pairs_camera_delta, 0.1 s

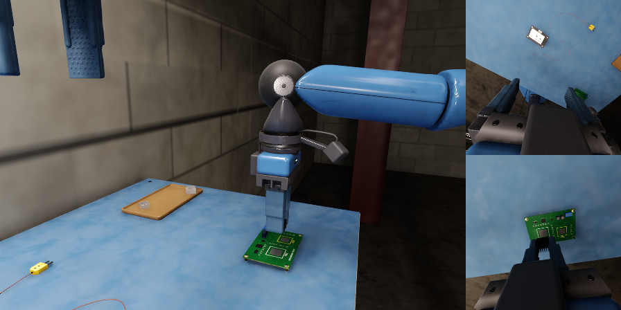R 75 111 508, 0 97 24, 39 -22 89, 24. L -133 -68 214, -1 97 23, 4 -23 97, 94. Base. Camera 294, 1 -97 -23

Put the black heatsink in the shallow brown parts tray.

R: position x=+0 y=-1 z=+0 rotation rx=+0.0 ry=+0.0 rz=+0.1 grip=-5 | L: position x=+0 y=+0 z=+0 | base forward=+7 left=-1 turn_left=+0.0
